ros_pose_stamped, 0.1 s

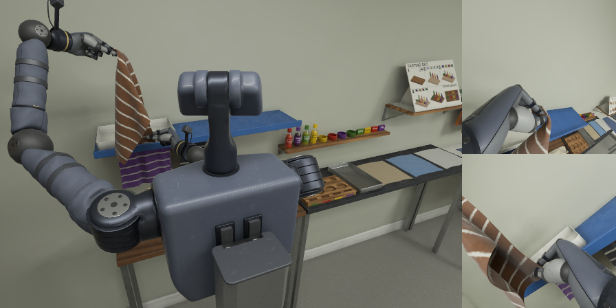R 593 102 1388, 39 92 -1, 90 -38 20, 0, tips 15 41 126, 16 54 126, 6 44 63, -10 41 56, -22 41 51. L 605 175 1696, -2 -88 -48, -99 9 -14, 0, tips 14 -41 124, 17 -52 126, 6 -45 63, -11 -43 56, -22 -42 51. Base. Camera -455 174 1816, 83 -32 -45, -37 -93 -1
right_pose: {position: {x: 0.5927, y: 0.1021, z: 1.3878}, orientation: {x: -0.551, y: -0.448, z: -0.623, w: 0.327}}
right_gripper: {position: 0.0000}
right_thumb: {thumb_x: 0.0148, thumb_y: 0.0411, thumb_z: 0.1258}
right_index: {index_x: 0.0161, index_y: 0.0541, index_z: 0.1263}
right_middle: {middle_x: 0.0062, middle_y: 0.0445, middle_z: 0.0633}
right_ring: {ring_x: -0.0096, ring_y: 0.0415, ring_z: 0.0564}
right_little: {little_x: -0.0217, little_y: 0.0413, little_z: 0.0512}
left_pose: {position: {x: 0.6049, y: 0.1752, z: 1.6961}, orientation: {x: 0.552, y: -0.660, z: 0.385, w: 0.334}}
left_gripper: {position: 0.0000}
left_thumb: {thumb_x: 0.0137, thumb_y: -0.0411, thumb_z: 0.1244}
left_index: {index_x: 0.0165, index_y: -0.0518, index_z: 0.1257}
left_middle: {middle_x: 0.0063, middle_y: -0.0450, middle_z: 0.0625}
left_ring: {ring_x: -0.0105, ring_y: -0.0431, ring_z: 0.0558}
left_little: {little_x: -0.0219, little_y: -0.0417, little_z: 0.0511}
base: {forward: 0.0000, left: 0.0000, turn_left: 0.000}

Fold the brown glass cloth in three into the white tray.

right_pose: {position: {x: 0.5951, y: 0.0772, z: 1.3813}, orientation: {x: -0.558, y: -0.453, z: -0.618, w: 0.317}}
right_thumb: {thumb_x: 0.0155, thumb_y: 0.0550, thumb_z: 0.1209}
right_index: {index_x: 0.0180, index_y: 0.0403, index_z: 0.1216}
right_middle: {middle_x: 0.0062, middle_y: 0.0447, middle_z: 0.0630}
right_ring: {ring_x: -0.0106, ring_y: 0.0435, ring_z: 0.0554}
right_little: {little_x: -0.0214, little_y: 0.0411, little_z: 0.0512}
left_pose: {position: {x: 0.6036, y: 0.1698, z: 1.6849}, orientation: {x: 0.555, y: -0.658, z: 0.387, w: 0.332}}
left_thumb: {thumb_x: 0.0157, thumb_y: -0.0507, thumb_z: 0.1216}
left_index: {index_x: 0.0183, index_y: -0.0413, index_z: 0.1220}
left_middle: {middle_x: 0.0063, middle_y: -0.0448, middle_z: 0.0632}
left_ring: {ring_x: -0.0107, ring_y: -0.0434, ring_z: 0.0556}
left_little: {little_x: -0.0215, little_y: -0.0417, little_z: 0.0512}
base: {forward: 0.0000, left: 0.0000, turn_left: -0.001}
